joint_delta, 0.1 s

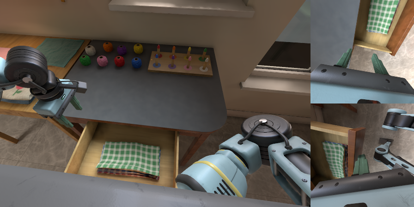R joints 92 4 -117 135 37 -97 24, 199 0 711, 23 11 -97, -90 -36 -25, 0. L joints 121 70 -98 126 -94 83 -34, 408 318 843, -1 -1 -100, -100 0 1, 60. Torso joints 361. Base. Head 7 54. Camera 202 9 1252, 58 7 -81, 12 -99 0

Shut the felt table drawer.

R513503477494453502514500 L499499499498499499499500 B500500500
